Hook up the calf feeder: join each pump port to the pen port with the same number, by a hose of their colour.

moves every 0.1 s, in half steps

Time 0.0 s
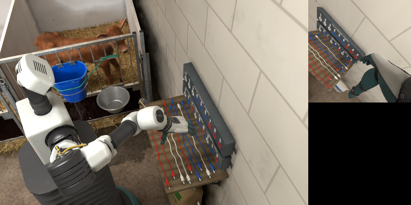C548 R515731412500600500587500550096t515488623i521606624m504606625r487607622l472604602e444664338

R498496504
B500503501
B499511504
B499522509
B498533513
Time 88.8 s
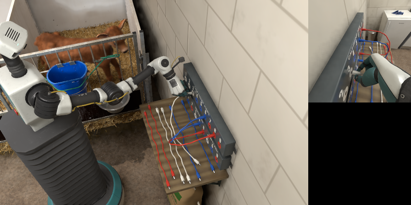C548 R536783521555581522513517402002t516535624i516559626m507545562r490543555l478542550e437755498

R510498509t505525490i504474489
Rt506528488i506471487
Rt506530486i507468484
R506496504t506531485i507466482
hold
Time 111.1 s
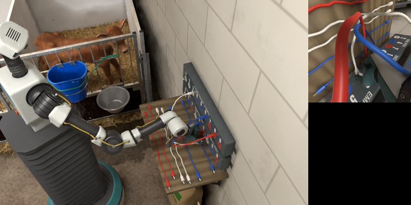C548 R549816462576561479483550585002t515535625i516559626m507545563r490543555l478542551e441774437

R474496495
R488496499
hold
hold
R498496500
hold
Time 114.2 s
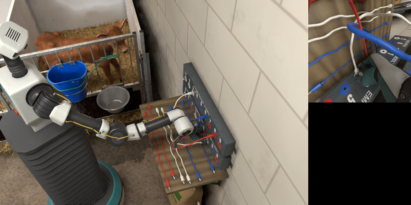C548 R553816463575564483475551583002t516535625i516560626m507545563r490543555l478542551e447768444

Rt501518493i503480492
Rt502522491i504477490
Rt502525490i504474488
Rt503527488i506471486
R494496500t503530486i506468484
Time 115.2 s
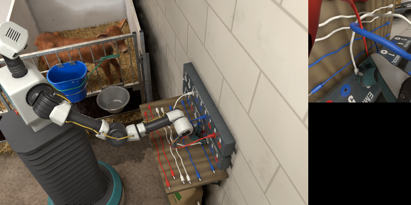C548 R553817463575564483475551583002t516535624i516559626m507545562r490543555l478542551e446769444

R500494502t501517494i503483493
R500490498m500500501
R500490496t501520492i503479491
R500492496t502523491i504476489
R500496498t502519493i504479491
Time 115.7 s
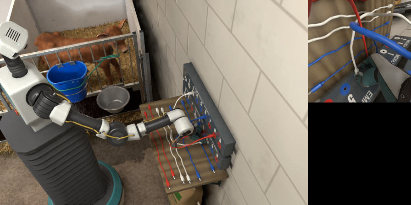C548 R553816463575564484475550583001t516536624i516559625m507545563r490543555l478542551e447768444

R500498500t502522491i505476489
R498498502t502526489i503473487
Rt503529487i503470485
Rt504532485i506468483
hold
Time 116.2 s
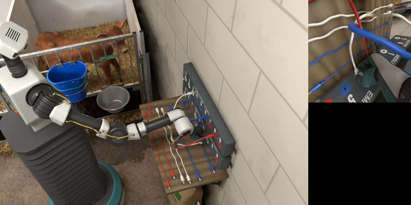C548 R554816463575564483475551583001t515536624i517559625m507545563r490543555l478542551e447768445

Ri506468483
hold
hold
hold
R496498502
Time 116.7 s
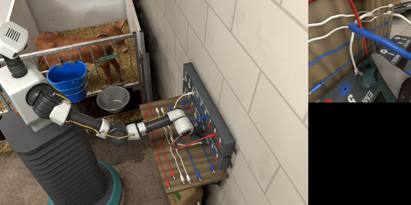C548 R553816463575564483475551582001t515536624i516559625m507545563r490543555l478542551e447768445

R492500502
R494502504
R496502504t504525490i505474489m500500499
R498500506500498500500t503519493i504480492
R500498504t502523491i504477490
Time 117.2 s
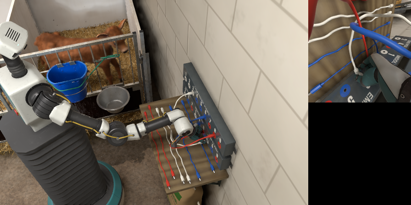C548 R553817464575564484475551582002t517535624i518559626m507545562r490543555l478542551e447768445

R500494502t502526489i504473487
R500492498t502529487i503470485
Rt502532485i504467482m500500501
R500496496
R500496500i507468483
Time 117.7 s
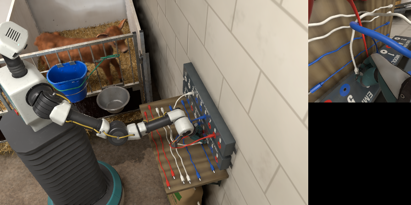C548 R554816463575564484474550582001t516536624i516559625m507545563r490543555l478542551e447768445

R500498502
hold
hold
hold
R498496500
hold
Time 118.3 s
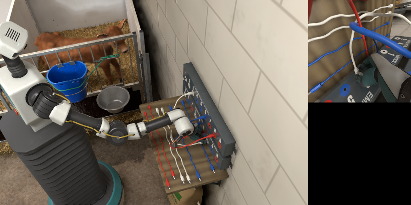C548 R554816463575564484474551582001t516536624i516559625m507545563r490543555l478542551e447767445

hold
hold
Rt501520492i504479491
Rt500503499i501496499
Rt500498500i499502500
Rt500496500i499503500
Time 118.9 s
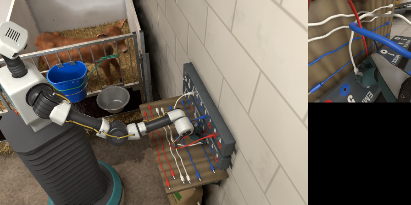C548 R554817463575564484474551582004t517534624i516561626m507545563r490543555l478542551e447767445

Ri499503500
hold
Rt500498500m500500502r500499502l500499501
Rt499499500m500498506r500498506l501498505
Rm500499504r500499504l500499504
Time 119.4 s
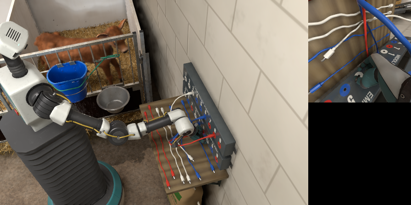C548 R554817464575564484474551582008t516531624i515564626m507544565r490542558l478541552e447767445

Rm499499506r500497504l501498504
R494496500m499500505r500498504l501498503
R486496497500502500500m499500505l501499503
R478496495500504500500m500500502
R474496493500504500500m500500502r500500502l500500502
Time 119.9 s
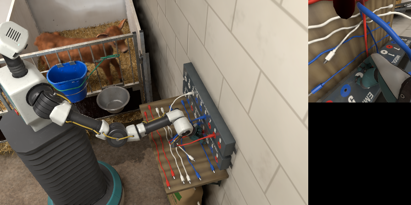C548 R552817463575564483475551583008t515530624i515564626m506543573r490540564l479539558e445770443

R474494493
R474494495500504500500l500500501
R476494497r500501501
R486496499
hold
